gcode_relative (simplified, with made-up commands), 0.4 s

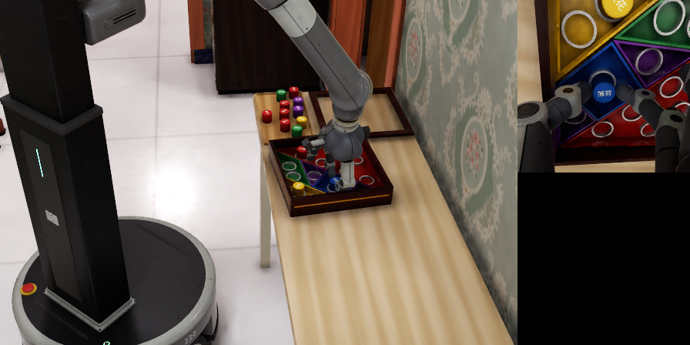R 279 -565 733, 8 12 -99, 57 81 14, 29, tips 0 -26 176, 30 95 176, 0 25 178, -30 94 176. Base. Camera -956 -1279 1814, 63 49 -60, 61 -79 0

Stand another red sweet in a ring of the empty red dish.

G91 G1 X0.3 Y0.8 Z2.8 A0.0 B0.0 C0.0 S34.4
M100 (thumb) 0.0 -2.2 0.1
M100 (index) 0.0 18.0 -9.5
M100 (middle) 0.0 1.1 0.1
M100 (ring) 0.0 20.7 -11.5
